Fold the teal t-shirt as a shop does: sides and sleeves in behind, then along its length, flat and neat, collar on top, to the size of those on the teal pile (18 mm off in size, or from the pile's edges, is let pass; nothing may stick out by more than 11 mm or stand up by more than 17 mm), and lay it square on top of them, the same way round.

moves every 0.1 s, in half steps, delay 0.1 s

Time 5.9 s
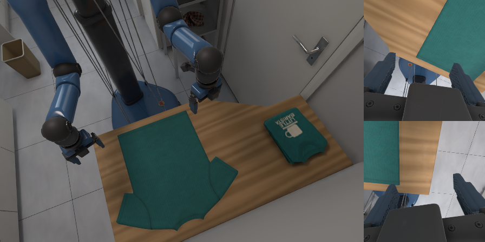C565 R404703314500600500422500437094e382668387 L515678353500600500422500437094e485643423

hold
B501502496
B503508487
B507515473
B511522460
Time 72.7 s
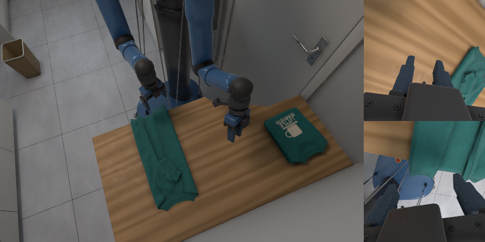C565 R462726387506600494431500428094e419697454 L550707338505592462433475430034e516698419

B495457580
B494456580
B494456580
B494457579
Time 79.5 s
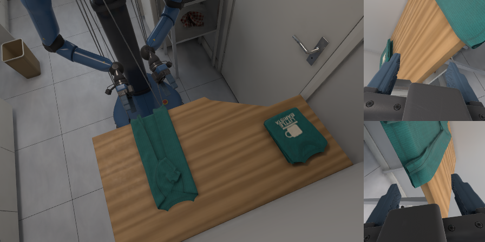C565 R427743382534534412498407463087e336693453 L479731401550535421456589511079e484691517

R496506508493488505500 L458528494501528485503
R497506510495488504500 L458530496503526484500
R499506509495488504500 L461530497503526484500
R498506507495488504500 L461532497503526484500
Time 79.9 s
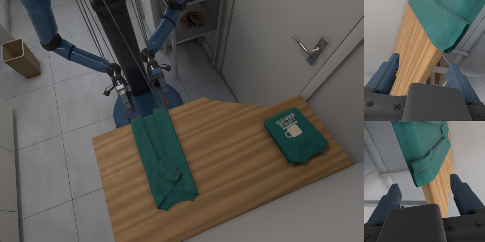C565 R427744384541531414505405468085e333692454 L469737400537531412471593520082e487691515

R499508509495488504500 L463534498504524486503
R499508509497490503500 L466534499504524486500
R498508507497490503500 L470532500504522486500
R499504504 L481520500502512493500
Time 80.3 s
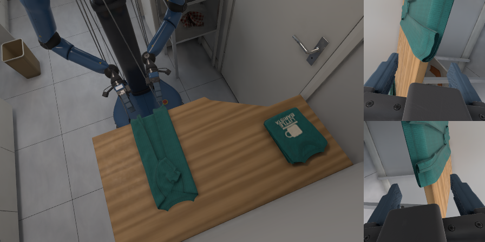C565 R427746386548529418511405472085e331691457 L461746399522529407488595527085e488692512

hold
hold
L503498501500500500500
hold
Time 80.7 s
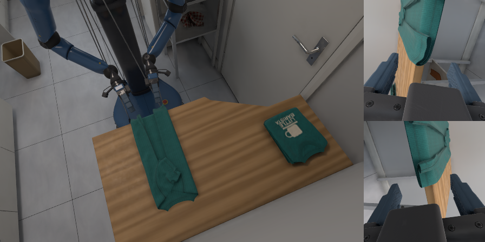C565 R427746386549529418511404472085e331691457 L460746399521529407489596527085e488692512

L500500500
hold
hold
R501500502
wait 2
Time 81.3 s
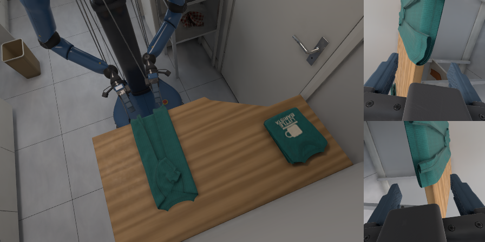C565 R427746386549529418511404472085e331691456 L460746399521529407489596527085e488692512

hold
R499500498492500496497 L502502499492500496497
R501502496485500495500 L501502497485500495495
R501504496480500492500 L501504496483500493500
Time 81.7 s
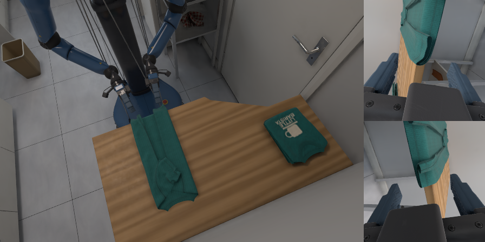C565 R427747386549525417509403476084e332691456 L460747399522525406491597524085e488692512

R500504494478500491495 L502504495480500492500
R502504493478500491500 L502504495478500491496
R504504492478500491497 L502502493475500490493
R503504490478500491500 L503502490475500490500
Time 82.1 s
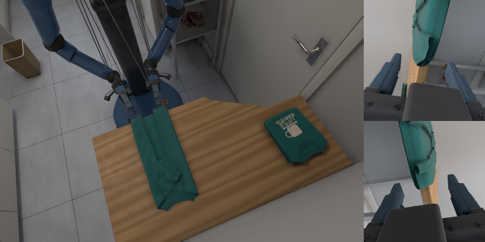C565 R427748384551505414502400495074e338694454 L461748398523506403498600505073e484695506

R504502488478500491497 L504502488478500491497
R505502485478500493500 L505502485480500492500
R507502483481500494497 L507502483483500493500
R508500480485500493500 L510500480485500493500
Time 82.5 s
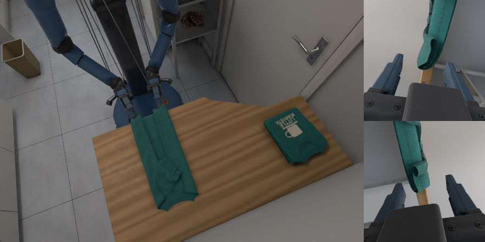C565 R428748382551490414497401509068e345696453 L461748395522490403504600491070e479697501

R507498478487502494500 L509500478485500495495
R508498476488502496500 L509500478488500496500
R509500478490500497497 L509498478492500496500
R508500480492500496500 L508498480492500496500
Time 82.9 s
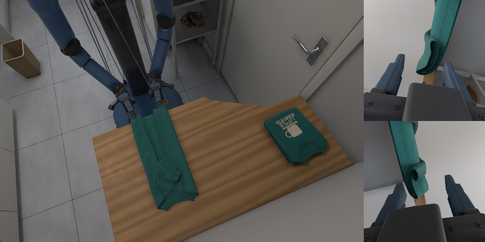C565 R430748376550479416492402520065e357699450 L464748390521479405508598480065e472699492

R507496483495500498495 L507498483493500498495
R504494488496500499500 L504494488
R501490496497500499495 L502490495500500500495
R500488500503500501500 L502488499502500499500
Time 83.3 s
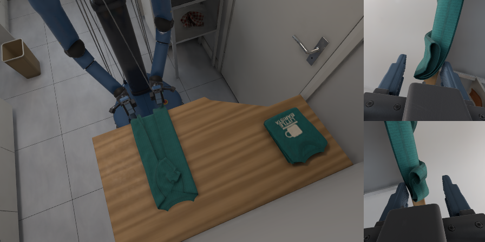C565 R431747373549475417491403523055e360699449 L465747387521476405509597477055e470699490

R500488500505500502495 L501488502504500501495
R500488500507500502500 L501490502508498504500
R498490501510500503495 L500490500508498504495
R501492502510500505500 L500490500510500503500
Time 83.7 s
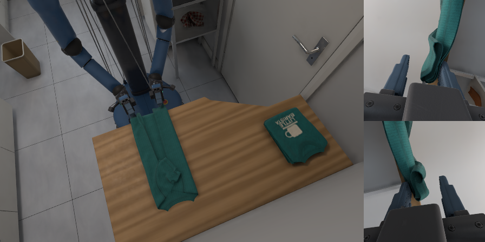C565 R431744373550481416492402518045e355698452 L465745387522481404507598482045e472698495

R499492503510500505495 L498490501512500504495
R500492500510500505500 L499494503512500504500
R500494500510500503500 L500496500510502505500
R500498500507500502500 L500498500
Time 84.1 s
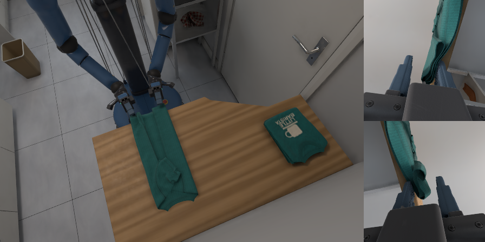C565 R431743374550489414496401510040e350697455 L465743387522490403504599490040e475697500

R500500500
hold
hold
R498498505 L501504497503498501490
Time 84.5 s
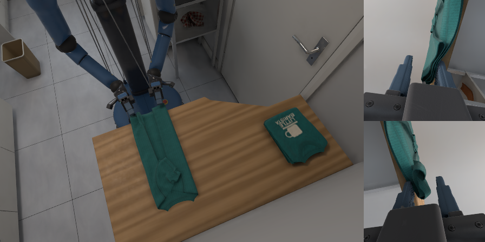C565 R431743374550490414496400509040e349697455 L465743387522490403504600491040e475697501

R494496508 L502508495508498504478
R494498508 L501512496508500504500
R494498508 L501514497508500504460
R496498508 L501514497508500504500
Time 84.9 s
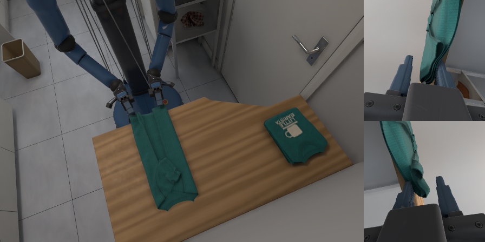C565 R430743375550490414496400509040e347696456 L465746386523496403501600496025e475697501

R498500505 L502512499507500502500
R499500503 L500506500504500501500
hold
L500500500
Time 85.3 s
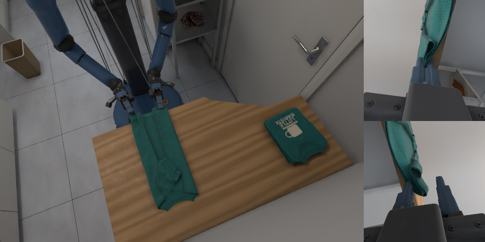C565 R430742376550490414496400509040e347696456 L465747386523500403500600500004e475697501

hold
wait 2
R498504501490500497506
R497506499483500493510
R502504493480500492500
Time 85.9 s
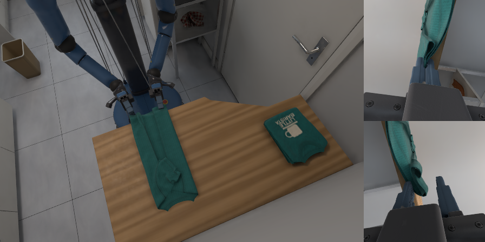C565 R429743376550485415495401514040e348697455 L465747386523500403500600500004e475697501

R505500490480500492500
R506498487485500495500
R506494487490500495494
R503492490
